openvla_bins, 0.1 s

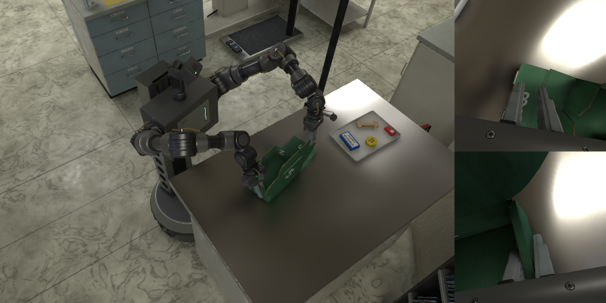R 151 184 1609, 36 81 46, -74 55 -39, 11. L 397 -57 1713, 6 81 58, -58 50 -64, 18. Base. Camera 1423, -1 -60 -80

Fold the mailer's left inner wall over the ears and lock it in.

128 128 128 128 128 128 20 135 130 140 120 138 142 26 128 128 128
